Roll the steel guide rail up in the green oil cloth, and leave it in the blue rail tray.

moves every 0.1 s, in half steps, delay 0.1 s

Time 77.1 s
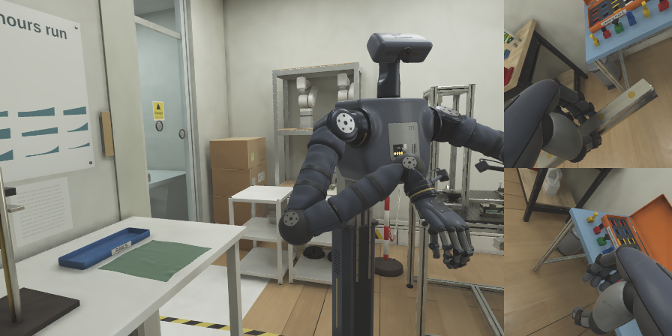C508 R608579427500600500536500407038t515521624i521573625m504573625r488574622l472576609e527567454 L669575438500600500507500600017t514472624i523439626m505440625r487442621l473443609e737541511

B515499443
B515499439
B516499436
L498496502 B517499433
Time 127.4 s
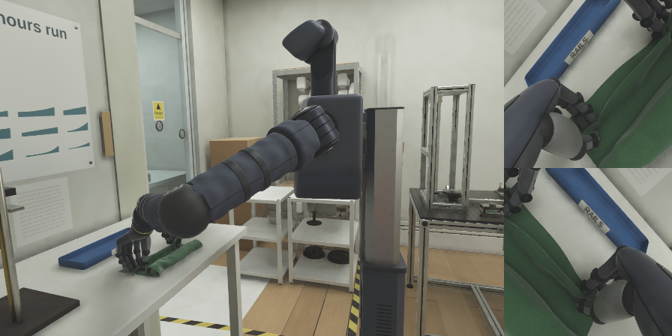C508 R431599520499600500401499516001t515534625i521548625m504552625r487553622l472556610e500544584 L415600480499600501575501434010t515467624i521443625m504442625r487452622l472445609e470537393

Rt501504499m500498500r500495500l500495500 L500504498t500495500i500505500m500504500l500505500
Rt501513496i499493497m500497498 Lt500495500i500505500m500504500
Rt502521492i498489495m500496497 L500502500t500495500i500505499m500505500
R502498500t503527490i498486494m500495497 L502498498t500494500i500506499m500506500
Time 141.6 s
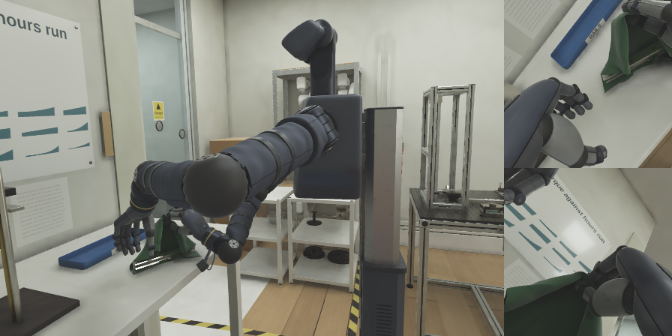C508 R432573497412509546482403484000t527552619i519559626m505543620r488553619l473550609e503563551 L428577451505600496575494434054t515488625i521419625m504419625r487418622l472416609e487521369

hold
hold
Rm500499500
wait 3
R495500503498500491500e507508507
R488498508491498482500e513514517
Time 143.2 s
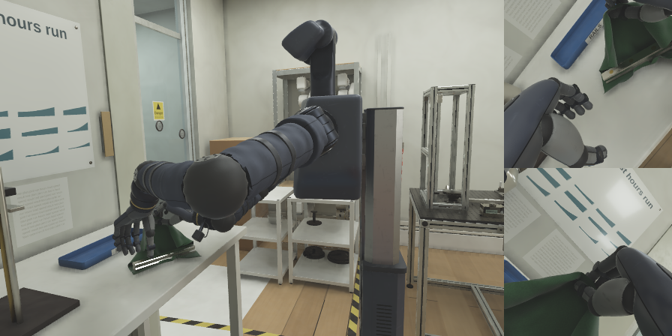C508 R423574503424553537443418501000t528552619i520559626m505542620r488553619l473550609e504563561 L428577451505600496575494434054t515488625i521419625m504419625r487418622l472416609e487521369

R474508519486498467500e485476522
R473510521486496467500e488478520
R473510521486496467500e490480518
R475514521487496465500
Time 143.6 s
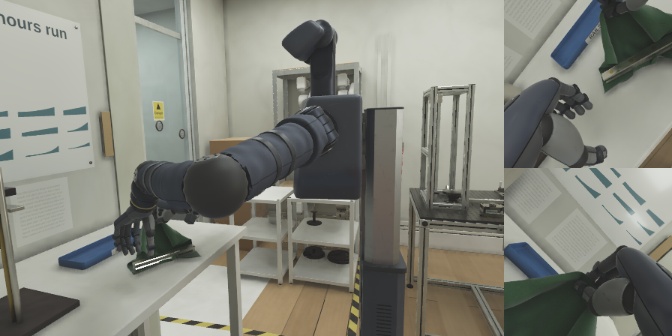C508 R418577507439574528424435508000t528552619i520560626m505542620r488553619l473550609e502558565 L428577451505600496575494434054t515488625i521419625m504419625r487418622l472416609e487521369

R473514521487496465500
R473514521486496467500
R473516521486496467500
R474518519486494467500
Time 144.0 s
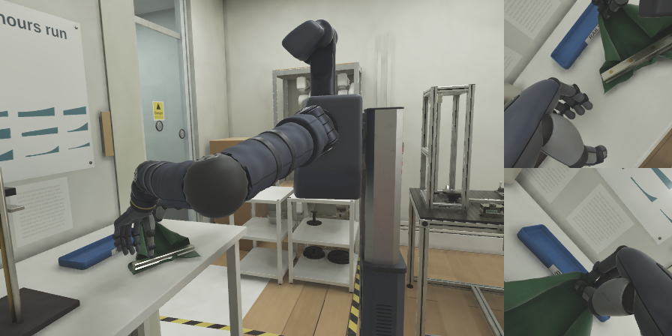C508 R413580511460590518410458511000t528553619i520560626m505542620r488553619l473550609e500555567 L428577451505600496575494434054t515488625i521419625m504419625r487418622l472416609e487521369

R474518519486494467500
R476520520486494467500
R474522519484492466500e480472496
R474522517484492468500
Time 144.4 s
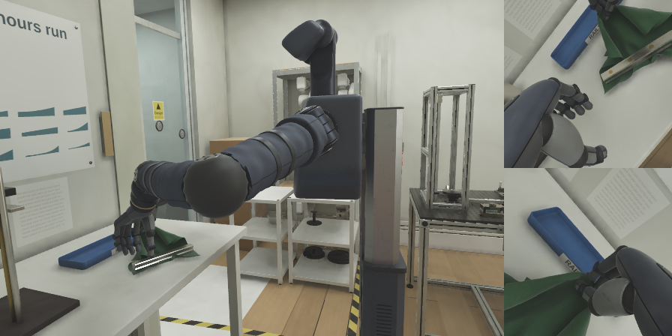C508 R409585515484598508402483510000t528553619i520560626m505542620r488553619l473550609e497551567 L428577451505600496575494434054t515488625i521419625m504419625r487418622l472416609e487521369

R478516516487494473500
R485514511490496480500
R493508507494498489500
R498502502t493521487i500474489
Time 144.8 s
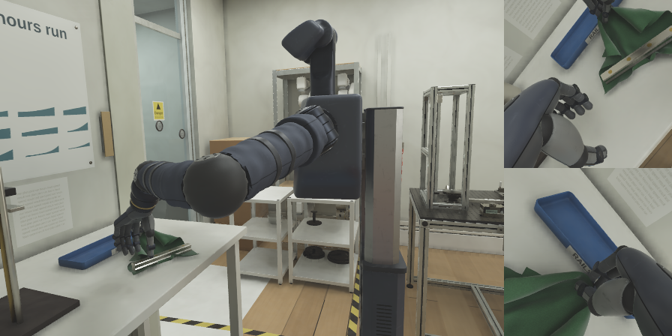C508 R405589517505600497400505505000t528553619i520560627m505542620r488553619l473550609e493546565 L428577451505600496575494434054t515488625i521419625m504419625r487418622l472416609e487521369

Rt492514493i500478492m499502502r500501501
Rt491507497i501482494m499504503r500502501
Rt490505498i501484494m499504502l500499500
Ri499483494
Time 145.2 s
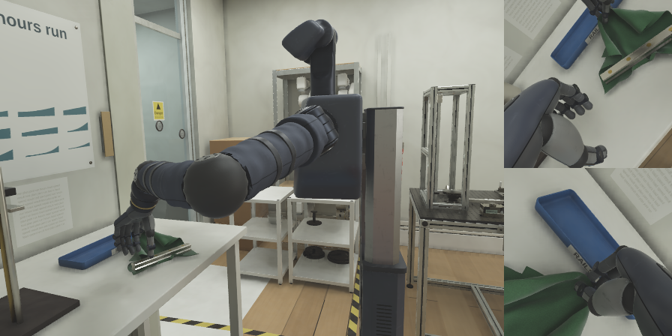C508 R405590518506600497400506505000t528552619i521560627m504544622r488554620l473550609e493546564 L428577451505600496575494434054t515488625i521419625m504419625r487418622l472416609e487521369

hold
hold
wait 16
Rt490497501i501492497m500508502r499506501l498507502
Rt488477505i502509500m500522504r499518502l497520503
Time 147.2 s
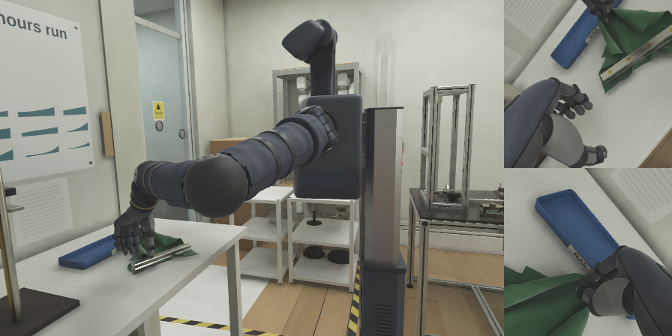C508 R405590518506600497400506505000t527551620i519560627m504546622r488555620l473550609e493546564 L428577451505600496575494434054t515488625i521419625m504419625r487418622l472416609e487521369

Rt489462504i501521499m500530503r500523501l500533500
Rt494465502m500528501
Rt498479500i500516499m500516499r500512499l502512498
Rm500508499r500507500l501506498
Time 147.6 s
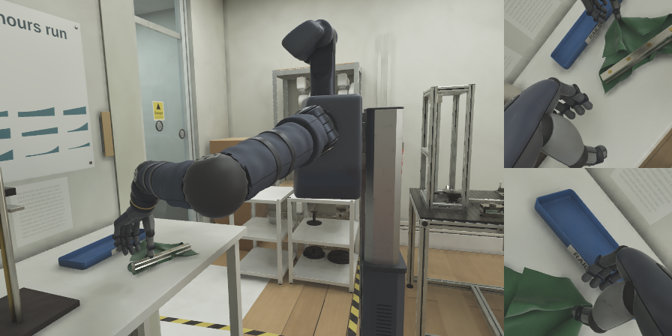C508 R405590518506600497400506505045t515517625i521577626m504577626r488578622l471580611e493546564 L428577451505600496575494434054t515488625i521419625m504419625r487418622l472416609e487521369

Rt500498500l501504499
Rm500501500
hold
hold
hold
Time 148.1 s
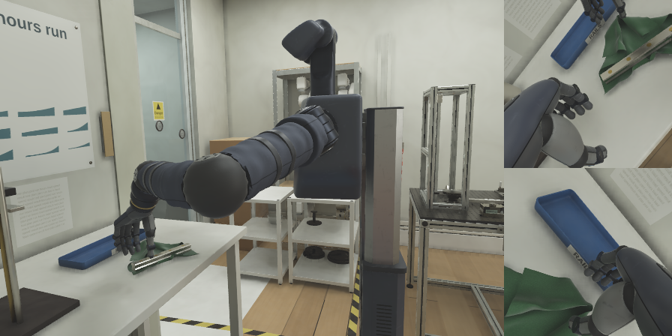C508 R405590518506600497400506505060t515509625i521584625m504584625r488584622l473587609e493546564 L428577451505600496575494434054t515488625i521419625m504419625r487418622l472416609e487521369

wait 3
R504490499502502500500
R507476497
R511462494502506502500
R517454487502510502500
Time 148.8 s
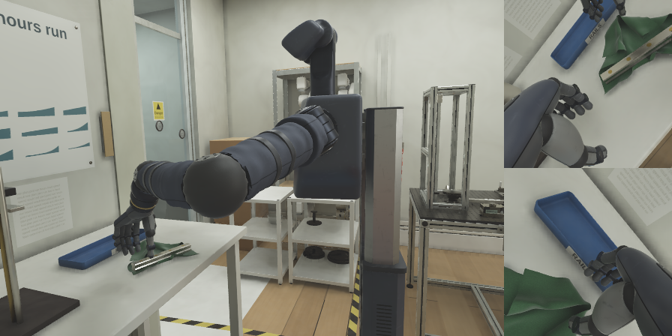C508 R405586517506600498400506507060t515509625i521584625m504584625r488584622l473587609e492545564 L428577451505600496575494434054t515488625i521419625m504419625r487418622l472416609e487521369

R528466471502520502500
R537484457502528502500
R541498449504530503500
R541502449504532503500e495508462
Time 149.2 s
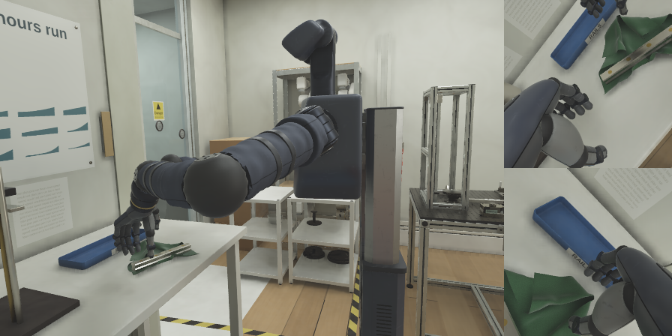C508 R412580510503600498403503523060t515509625i521584625m504584625r488585622l473587609e492546562 L428577451505600496575494434054t515488625i521419625m504419625r487418622l472416609e487521369

R541504449502532502500e491496465
R541504451502532502500e484482468
R538512455504526503500e483476472
R535520460502518500500e486480477
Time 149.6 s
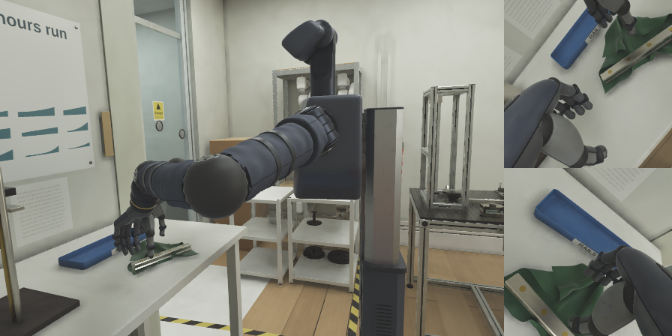C508 R421581500500600499411500545060t515509625i521584625m504584625r488585622l473587609e490545555 L428577451505600496575494434054t515488625i521419625m504419625r487418622l472416609e487521369

R529524469e491482486
R520522482e493484496
R512512492500500500500e496490501
hold
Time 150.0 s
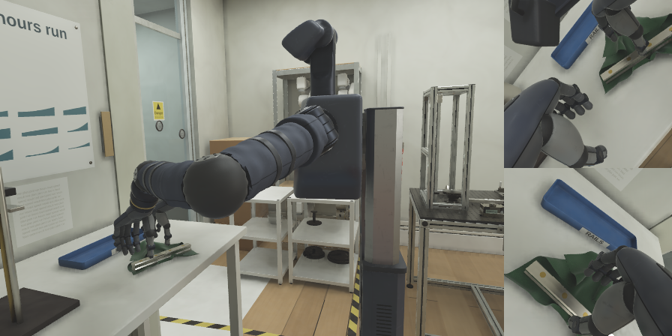C508 R426586494500600500413500550060t515509625i521584625m504584625r488585622l473587609e488541552 L428577451505600496575494434054t515488625i521419625m504419625r487418622l472416609e487521369

R500500500
hold
R500502500t500503500i500497500m500497500r500497500l500497500
R504514501t500505500i500495500m500495500r500495500l500495500e499496504
